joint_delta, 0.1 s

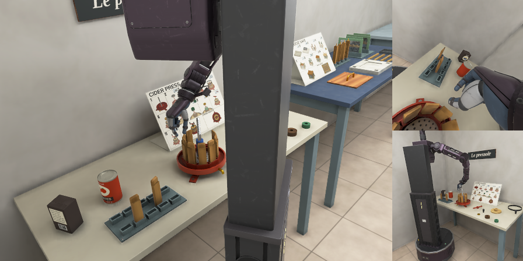R joints -22 69 -34 89 135 -29 -99, 220 -316 172, -11 13 -98, 60 80 4, 9, tips 12 24 105, 13 54 105, 5 36 62, -8 34 55, -18 33 50. Torso joints 868. Base. Camera -186 537 670, 33 -82 -47, -94 -34 -8

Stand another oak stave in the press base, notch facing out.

R590490423526388467558501t500500500i499500500m500500500r500500499l500500500 B500500500
